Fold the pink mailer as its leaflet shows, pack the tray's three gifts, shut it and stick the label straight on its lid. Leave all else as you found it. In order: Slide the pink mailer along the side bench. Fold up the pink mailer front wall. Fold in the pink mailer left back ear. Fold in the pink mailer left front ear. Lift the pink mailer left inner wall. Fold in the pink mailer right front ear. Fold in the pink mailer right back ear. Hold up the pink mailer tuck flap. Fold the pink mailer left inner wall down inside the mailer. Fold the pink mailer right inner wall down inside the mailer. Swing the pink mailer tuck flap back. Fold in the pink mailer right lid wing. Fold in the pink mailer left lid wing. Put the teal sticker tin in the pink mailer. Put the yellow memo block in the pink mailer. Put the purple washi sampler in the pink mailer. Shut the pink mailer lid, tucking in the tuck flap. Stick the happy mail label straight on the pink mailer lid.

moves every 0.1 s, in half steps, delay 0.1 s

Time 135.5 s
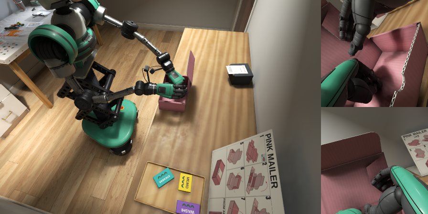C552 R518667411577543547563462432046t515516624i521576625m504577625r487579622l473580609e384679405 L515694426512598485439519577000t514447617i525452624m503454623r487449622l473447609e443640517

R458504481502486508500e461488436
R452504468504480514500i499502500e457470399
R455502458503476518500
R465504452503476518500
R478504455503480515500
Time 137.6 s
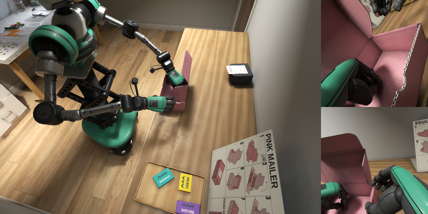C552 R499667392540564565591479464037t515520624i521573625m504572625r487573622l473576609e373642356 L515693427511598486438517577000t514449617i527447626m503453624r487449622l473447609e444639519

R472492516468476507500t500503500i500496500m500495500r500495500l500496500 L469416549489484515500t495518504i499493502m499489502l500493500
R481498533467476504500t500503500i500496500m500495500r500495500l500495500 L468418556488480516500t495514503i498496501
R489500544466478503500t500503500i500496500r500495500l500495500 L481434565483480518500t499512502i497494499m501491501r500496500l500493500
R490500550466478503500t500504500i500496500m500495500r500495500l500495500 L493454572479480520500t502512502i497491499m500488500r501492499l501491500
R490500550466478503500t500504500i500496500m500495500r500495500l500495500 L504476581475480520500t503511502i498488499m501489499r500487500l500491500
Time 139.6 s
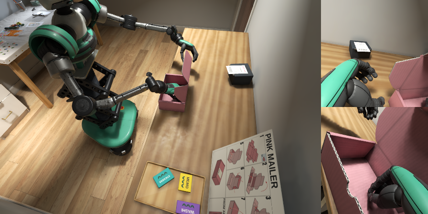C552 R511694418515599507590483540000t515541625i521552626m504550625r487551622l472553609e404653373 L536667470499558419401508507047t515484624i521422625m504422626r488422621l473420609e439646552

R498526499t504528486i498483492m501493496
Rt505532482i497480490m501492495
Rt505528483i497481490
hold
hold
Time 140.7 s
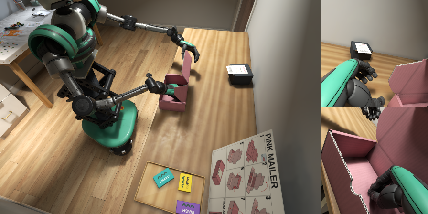C552 R511694419517598508590482540000t514547622i522550625m505549624r487551622l472553609e404653373 L538667469501557418400509505047t515484624i521422625m504422626r488422621l473420609e439646551

Rt504521489i498486493m499494497
Rt503513494i499491496m499497499
Rt502504497i500496498m499499500 L501502491
R499522495t504515492i500489495m501496498 L500500477e505494496
R495522497t505527484i498482491m501493496 L491498460e505494491
Rt505528484 L483496449498502499500e504498489
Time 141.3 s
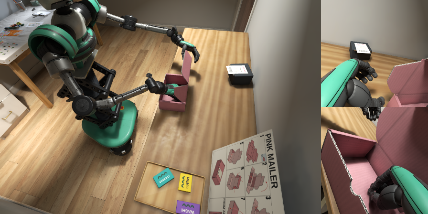C552 R511694419517598508590481540000t514546621i522550625m503548624r487551622l472553609e404653373 L537667467501557418400509505047t515484624i521422625m504422626r488422621l473420609e439645550

R493522496t505527485i498482491 L469498454499500497500
Ri500481491 L453500473
Rt507526486i500480491m502492496 L441502487500494496500
L433502485498488492500
L432502466496482486500
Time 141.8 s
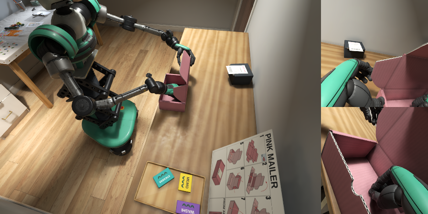C552 R511694419517598508590481540000t512549621i520551625m502549624r487551622l472553609e403653373 L528667459503557418401511504047t515484624i521421625m504422626r488422621l473420609e437647553

Rt506522487i500483492m502493497 L439500449496478484500
Rt504515492i500488495m502495498 L454498435495474481500i500504500m500502499
Rt503506496i502493498m501498500 L470496428493472480500i500505500
Rt502498499i503498499m500500501 L488498424496470479500i501506500m500501500e446562386
Rt500494500i500501500m500501501 L505502422496472479500i501506500m500499500e461538383
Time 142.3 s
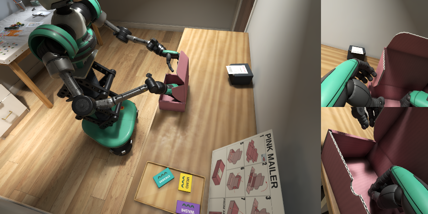C552 R511694418517598507590481540000t513548621i523550626m503549624r487551622l472553609e403653373 L516666449528552419404524483048t515484624i520419625m504423625r488422621l473420609e423666544

L523506428497474482500i501505500e474518384
L537508436497476485500e491498396
L541508449498482487500i501501500e508484422
L538506466500488493500i500499500e518478453
L523504483i500497500e517486482
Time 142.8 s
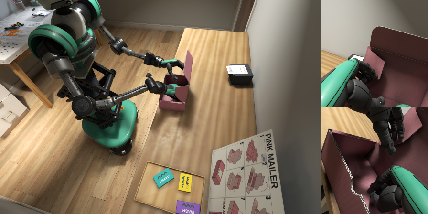C552 R511694418517598507590481540000t514544621i523551625m503550624r487551622l472553609e403653373 L523666432552543426415538462045t515484624i521426625m504423625r488422621l473420609e418669517

L506502497500500500500i500497500e512494507
L487502511501506503500i500497500m500499501e504504533
Ri500499500 L471500527500510507500e500508560
Rt499499501 L464500542502516513500
L467500553504522516500
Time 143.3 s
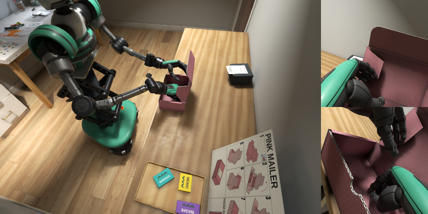C552 R511694418517598508590481540000t514543621i523551626m503550624r487551622l472553609e403653373 L521666434550544426414537464046t515484624i521423625m504422625r488422621l473420609e420669522

L479502557504524516500
L490502554504522516500
Rt501512496i499493497m500497499 L498502547504520514500i500499500
Rt503524489i497486493m501494497 L506500538502516513500
Rt505529484i497482491m501492496 L511502534503516511500
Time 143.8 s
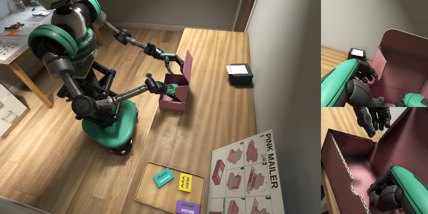C552 R511694418517598507590481540000t513544621i523550626m503549624r487551622l472553609e403653373 L515666446531551420406526480047t515484624i521422625m504422626r488422621l473420609e424665545

Rt505526485 L510500531504516509500
R493522496t504520488i495486493 L502500536509518508500t500505500i500495500m500495500r500495500l500496500
Rt505518490i499485493 L489498540516522504500
Rt506518490i500485492 L478494543523528504500l500496500
Rt507518490i499484492m503492496 L470492545526530503500
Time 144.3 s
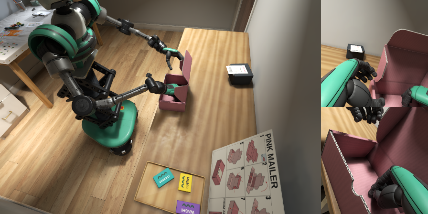C552 R511694419517598508590481540000t512555618i520547624m502549624r487551622l472553609e403653373 L515666455516558420402521496054t515487624i521418625m504419626r488418621l473416609e430653558

Rt505515491i500486494m503493497 L470492540526528503500
Rt503508495i501490496m502495498 L475496532521522503500
Rt501500499i501495498m500497499 L483498518513516501500
Rt500492502i501499500m500499501 L493500508
Rt498489503i498504501m500501501
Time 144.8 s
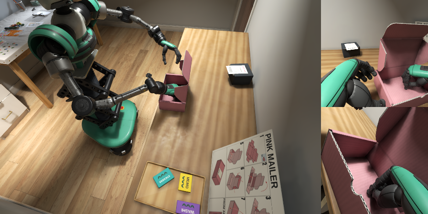C552 R511694419517598507590481540000t515554618i525546624m504549624r487551622l472553609e403653373 L507665464500572430403518519057t515489624i521417625m504417626r488417621l473415609e433639571

Ri500503501
Rt498491503i501503501
Rt498491503 L503502499502500501500
R495514497t497491502i501503501 L500500504507504500500
R495506497t497490502 L496500511514508496500
R495490497i502504501 L493496521522514490500
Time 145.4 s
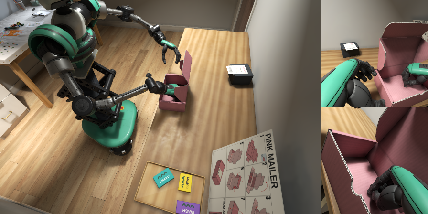C552 R511694419517598507590482540000t514552617i523548625m503549624r487551622l472553609e403653373 L507665465498574433404518522057t515489624i521417625m504417626r488417621l473415609e433637572

R494468499t496490502 L490494529529518486500
R484440500i502505502 L487494531531520486500
R470422504499502502500t496493501i503505502 L486494533531520486500
R457414503498504503500t496491502i503507502m499505502r500502500l500502500 L485494530531520486500
R450414499495508504500t495487503i502508502m499509503r500506500l500506500e483466465 L487494531531520486500
